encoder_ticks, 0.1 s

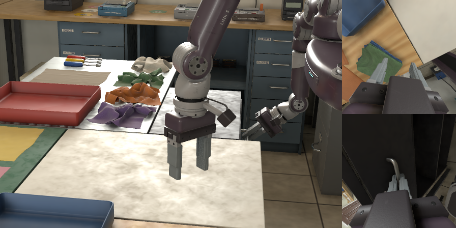R joints 82 109 -2 76 -80 -50 86, 275 -497 707, 76 1 -65, -65 0 -76, 9. L joints 23 30 33 92 0 25 -68, 412 340 974, 0 0 -100, -70 -71 0, 62. Torso joints 830. Base. Camera 329 1336 1456, 11 -93 -34, -99 -13 2
2979,3286,2023,2916,1138,1476,3031,9,2314,2394,2426,3091,2052,2329,1269,62,830,0,0,2048

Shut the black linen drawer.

2976,3289,2020,2910,1131,1477,3046,0,2313,2394,2426,3091,2052,2329,1270,62,829,0,0,2048
